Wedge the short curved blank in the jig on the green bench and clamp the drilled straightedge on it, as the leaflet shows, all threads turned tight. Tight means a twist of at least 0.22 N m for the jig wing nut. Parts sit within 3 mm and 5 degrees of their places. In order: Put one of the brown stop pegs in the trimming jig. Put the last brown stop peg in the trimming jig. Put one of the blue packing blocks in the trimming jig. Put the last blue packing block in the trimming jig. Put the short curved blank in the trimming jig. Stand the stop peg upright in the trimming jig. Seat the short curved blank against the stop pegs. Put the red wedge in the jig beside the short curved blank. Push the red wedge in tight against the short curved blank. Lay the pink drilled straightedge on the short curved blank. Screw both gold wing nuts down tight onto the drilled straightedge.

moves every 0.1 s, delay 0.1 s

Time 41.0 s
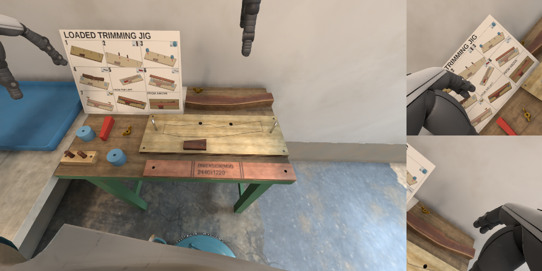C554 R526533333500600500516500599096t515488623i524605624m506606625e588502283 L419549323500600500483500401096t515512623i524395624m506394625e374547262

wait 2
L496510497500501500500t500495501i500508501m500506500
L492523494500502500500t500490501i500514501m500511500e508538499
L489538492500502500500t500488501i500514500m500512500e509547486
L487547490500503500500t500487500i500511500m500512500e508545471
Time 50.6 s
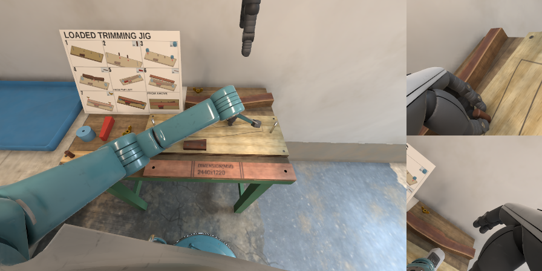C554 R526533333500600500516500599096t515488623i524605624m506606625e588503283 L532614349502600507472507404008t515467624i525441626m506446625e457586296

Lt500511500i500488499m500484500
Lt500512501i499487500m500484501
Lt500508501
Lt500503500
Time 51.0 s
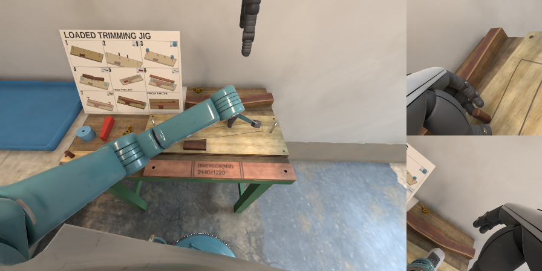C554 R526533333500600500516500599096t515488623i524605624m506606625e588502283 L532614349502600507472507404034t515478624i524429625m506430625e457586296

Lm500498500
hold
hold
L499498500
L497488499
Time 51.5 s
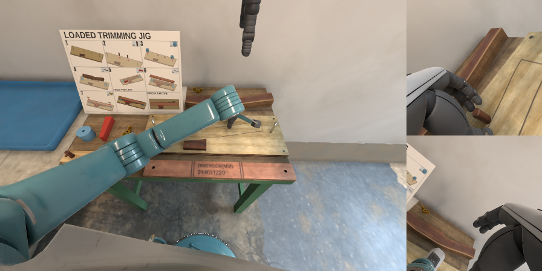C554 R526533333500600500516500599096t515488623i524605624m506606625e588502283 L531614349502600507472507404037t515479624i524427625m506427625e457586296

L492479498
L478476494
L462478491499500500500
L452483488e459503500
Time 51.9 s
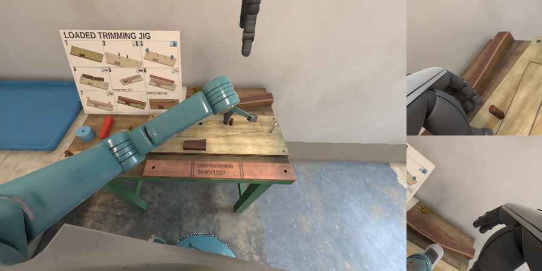C554 R526533333500600500516500599096t515488623i524605624m506606625e588503283 L522605346502600507472507404037t515479624i524427625m506427625e450586297

L449487487e455503497
L448492487499500501500e455503493
L448494487e455502489
L448496487498500501500e454500486
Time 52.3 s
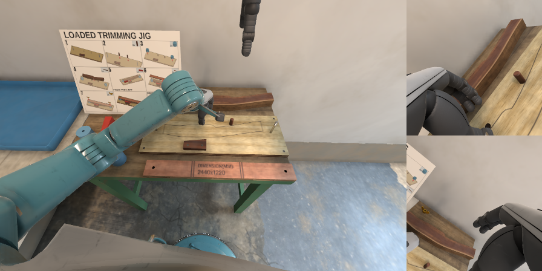C554 R526533333500600500516500599096t515488623i524605624m506606625e589502283 L501600341502600506472506404037t515479624i524427625m506427625e431587294

L447496487e453498483
L447497487e451496480
L448498487
L448499487
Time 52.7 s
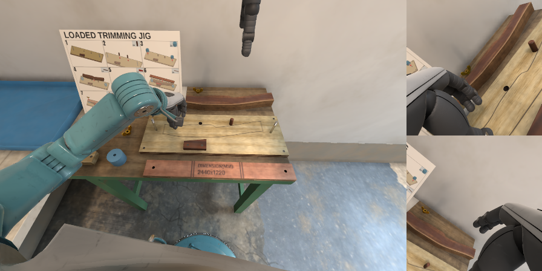C554 R526533333500600500516500599096t515488623i524605624m506606625e589502283 L479599335502600505472505404037t515479624i524427625m506427625e410585285

L448500487498500501500
L448500487
L448500487
L450501487
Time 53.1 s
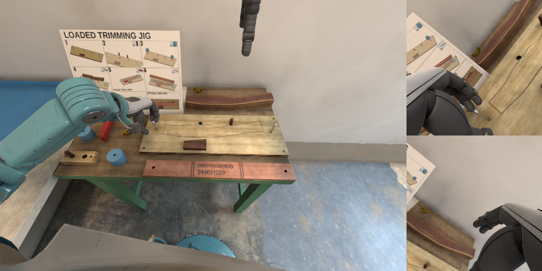C554 R526533333500600500516500599096t515488623i524605624m506606625e589502283 L456599329501600503472503404037t515479624i524427625m506427625e388576270

L452501487
L462501491499499501500e464439470
L475500494499500501500e478446483
L482501496e489469486
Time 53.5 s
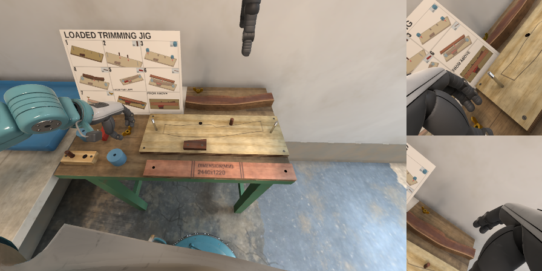C554 R526533333500600500516500599096t515488623i524605624m506606625e589502283 L440599325501600503472503404037t515479624i524427625m506427625e374553257

L484501496
L483501495499500500500
L481501495
L470502493
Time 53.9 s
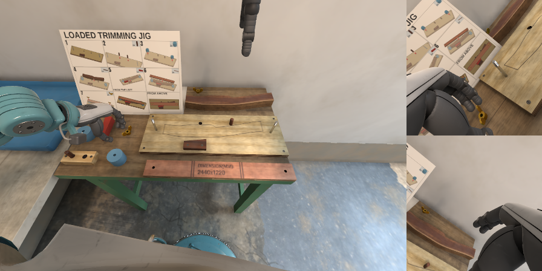C554 R526533333500600500516500599096t515488623i524605624m506606625e589503283 L433599323501600502471502404037t515479624i524427625m506427625e373557248

L456503489
L448504486499499501500
L447504486
L448505487499500501500
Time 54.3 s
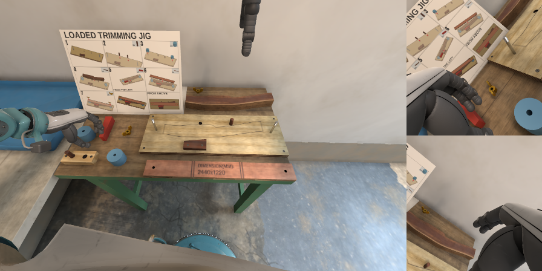C554 R526533333500600500516500599096t515488623i524605624m506606625e589503283 L414601318501600501472502404037t515479624i524427625m506427625e378568230

L449506487
L457507489499500501500
L469508492
L483506496
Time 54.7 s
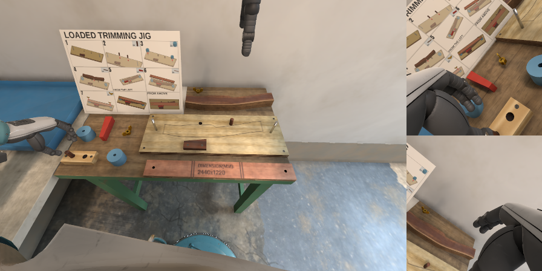C554 R526533333500600500516500599096t515488623i524605624m506606625e589503283 L396604313501600500472500404037t515479624i524427625m506427625e381571221

L494502499
hold
hold
L501506500t500499500i500501500m500502500
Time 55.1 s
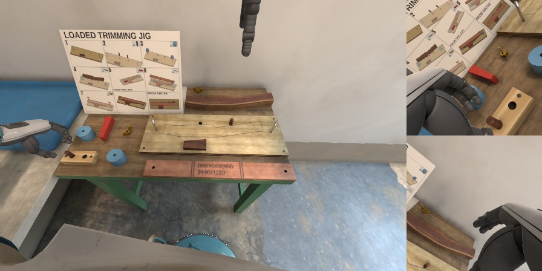C554 R526533333500600500516500599096t515488623i524605624m506606625e588502283 L394604313500600500472500404037t515479624i524427625m506427625e381571220

L501512500t500496500i500505500m500505500
L501515500
L501515500t500496500i500505500m500505500
L501514500t500497500i500505500m500505500
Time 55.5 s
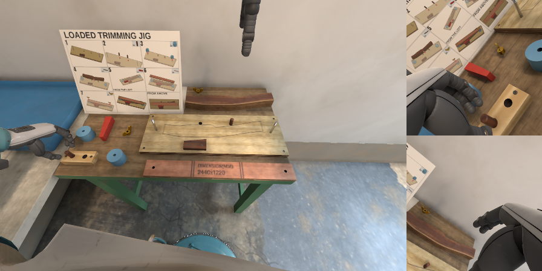C554 R526533333500600500516500599096t515488623i524605624m506606625e588502283 L394610313500600500472500404028t515475624i524432625m506432625e382573219

L500511500t500497500i500505500m500505500
L500506500t500497500i500505500m500505500
Lt500497500i500505500m500505500e498496500
Lt500496500i500505500m500505500
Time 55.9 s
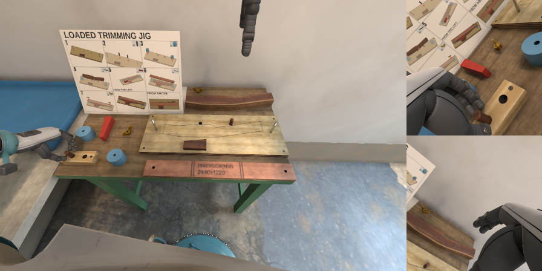C554 R526533333500600500516500599096t515488623i524605624m506606625e588502283 L394613313500600500472500404019t516472624i524438625m506438625e382573219

Lt500496500i500505500m500505500
Lt500496500i500505500m500505500
Lt499496500i500505500m500505500
Lt499496500i500505500m500505500
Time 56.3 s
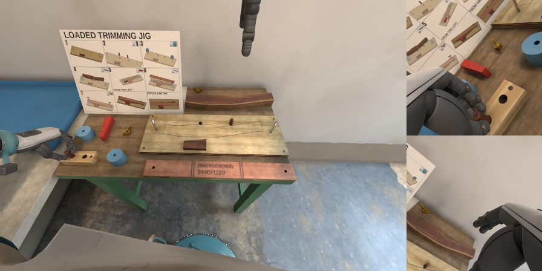C554 R526533333500600500516500599096t515488623i524605624m506606625e588502283 L394613313500600500472500404009t515468624i524444626m506444626e382572219

Lt500501500i500504500m500503500
Lt501495499i499502499m500502499
Lt501490497i499503498m500503497
Lt501485495i498505497m500505496
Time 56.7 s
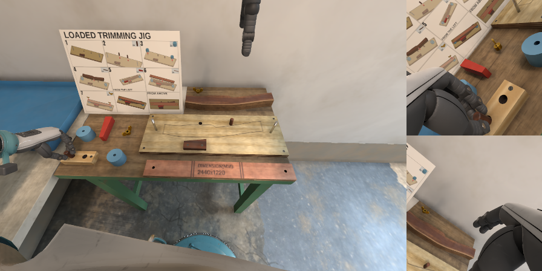C554 R526533333500600500516500599096t515488623i524605624m506606625e588502283 L394613313500600500472500404006t515467624i524445626m506446625e382572219

Lt501487496
L500498500i498507497m500507497
L500488500
L503478500i499507498
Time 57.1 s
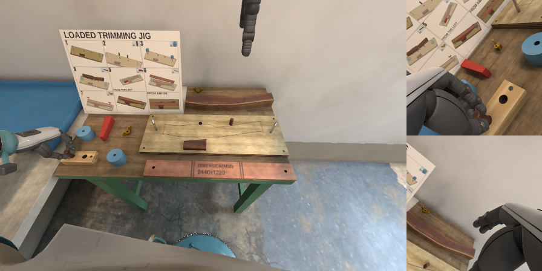C554 R526533333500600500516500599096t515488623i524605624m506606625e589502283 L394611313500600500472500404005t516466624i524445625m507446625e382572219

L520479503
L538485507
L548490510
L551493511
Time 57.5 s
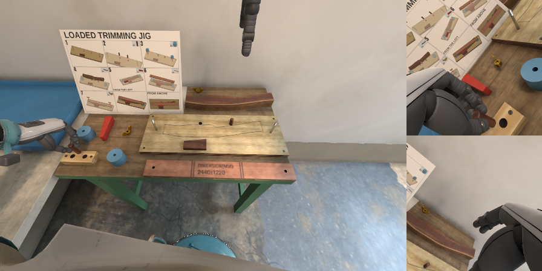C554 R526533333500600500516500599096t515488623i524605624m506606625e588502283 L408604315500600500472500404005t516466624i524446625m507446625e379570225

L551495511
L550496512
L547497512
L543498511
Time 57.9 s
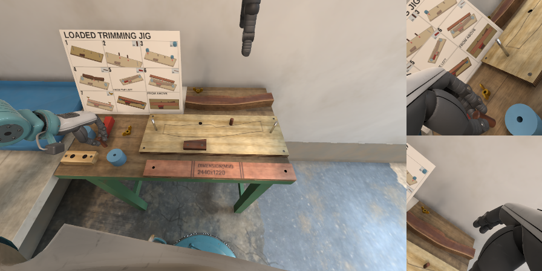C554 R526533333500600500516500599096t515488623i524605624m506606625e588502283 L429602320499600500472500404005t516466624i524446625m507446625e375563242

L537498510
L528498509e501484535
L522499508e510516523
L523500507e517537518
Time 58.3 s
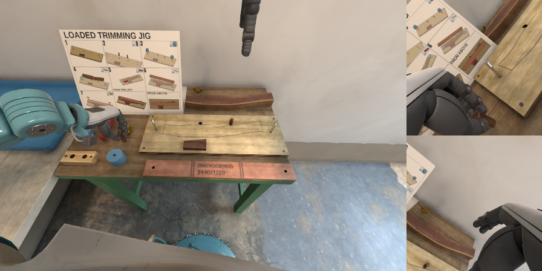C554 R526533333500600500516500599096t515488623i524605624m506606625e588502283 L441602324500600500472500404005t516466624i524446625m507446625e375558257

L525499508e522539521
L534499511
L544500515
L549499518
